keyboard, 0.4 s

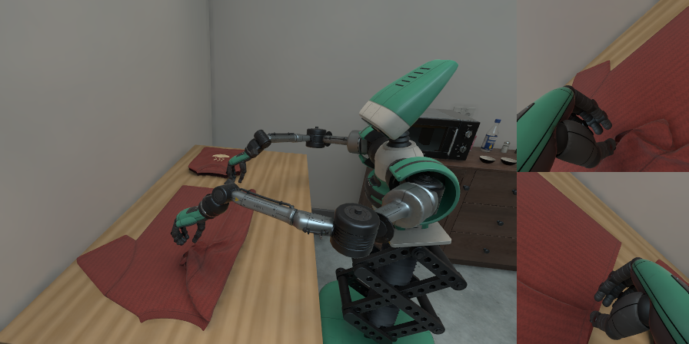R -72 551 1102, 0 100 1, -99 0 13, 13, tips 15 33 125, 21 61 125, 4 61 125, -12 62 122, -27 63 109. L -185 549 686, -9 100 3, 97 9 -21, 13, tips 15 -33 124, 21 -60 126, 4 -61 125, -13 -61 122, -27 -63 110. Base. Camera 1434, 2 42 91, 100 -4 0

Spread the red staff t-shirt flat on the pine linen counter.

R> d20 f1 w21 x1 L> d19 w20 B 18 23 0.0
